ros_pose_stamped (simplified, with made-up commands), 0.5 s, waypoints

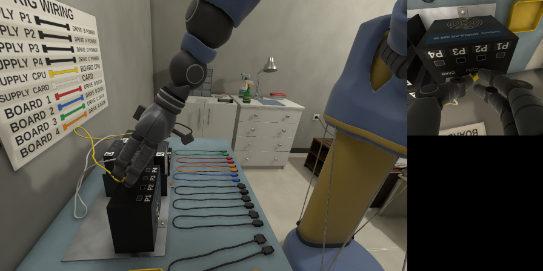R 271 -1031 971, 14 -49 -86, 98 -6 19, 2, tips 0 -14 176, 15 14 179, -15 7 177. Base. Camera 622 -898 1231, -91 9 -41, 6 100 7
pose: {position: {x: 0.2709, y: -1.0308, z: 0.9714}, orientation: {x: 0.717, y: 0.646, z: -0.115, w: 0.235}}
gripper: {position: 0.0022}
thumb: {thumb_x: 0.0000, thumb_y: -0.0143, thumb_z: 0.1763}
index: {index_x: 0.0152, index_y: 0.0135, index_z: 0.1785}
middle: {middle_x: -0.0152, middle_y: 0.0071, middle_z: 0.1770}
base: {forward: 0.0000, left: 0.0000, turn_left: 0.000}

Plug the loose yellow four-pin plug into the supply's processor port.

pose: {position: {x: 0.2706, y: -1.0309, z: 0.9715}, orientation: {x: 0.717, y: 0.646, z: -0.116, w: 0.235}}
gripper: {position: 0.0000}
thumb: {thumb_x: 0.0000, thumb_y: -0.0032, thumb_z: 0.1723}
index: {index_x: 0.0152, index_y: 0.0030, index_z: 0.1750}
middle: {middle_x: -0.0152, middle_y: 0.0027, middle_z: 0.1748}
base: {forward: 0.0001, left: 0.0000, turn_left: 0.001}
